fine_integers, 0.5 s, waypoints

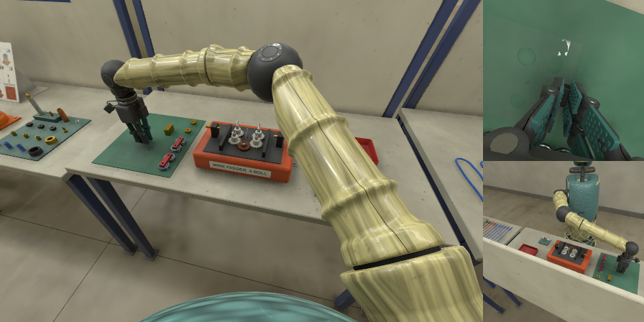R 810 271 37, 0 0 -100, 93 -36 1, 11. Base. Head -7 44. Camera 131 -11 530, 71 -9 -70, -13 -99 0
81038,27084,3693,25815,17808,25,1139,0,0,0,-1294,7699

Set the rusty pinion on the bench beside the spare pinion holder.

81038,27084,4093,25835,17839,-35,2157,47,2,1,-1183,7662
